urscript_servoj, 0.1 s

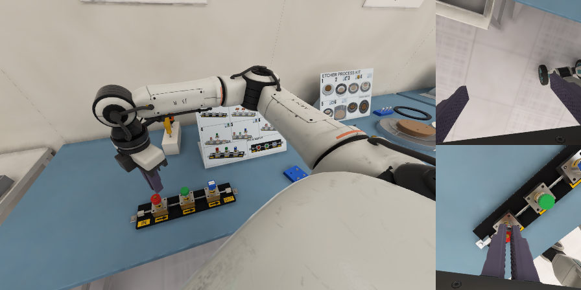R joints 94 27 -89 101 -86 92 -30, 437 -79 991, 0 0 -100, -97 -25 0, 8. L joints 11 129 -2 91 129 -99 0, 329 501 1210, 0 0 -100, 0 -100 0, 128. Torso joints 393. Base. Head -41 41. Camera 133 -56 1370, 56 -50 -66, -66 -75 0
servoj([1.6371, 0.4630, -1.5507, 1.7560, -1.5068, 1.6072, -0.5309]) # right
rq_move(239) # right
servoj([0.1857, 2.2442, -0.0308, 1.5889, 2.2439, -1.7208, -0.0053]) # left
rq_move(0) # left
set_torso([0.393])
set_base([0.000, 0.000, 0.0000])
set_head([-0.7212, 0.7217])

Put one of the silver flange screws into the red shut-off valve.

servoj([1.6360, 0.4256, -1.5501, 1.7450, -1.5072, 1.6065, -0.5053]) # right
rq_move(245) # right
servoj([0.1857, 2.2431, -0.0316, 1.5878, 2.2431, -1.7209, -0.0065]) # left
set_base([0.000, 0.000, 0.0003])
set_head([-0.7196, 0.7210])
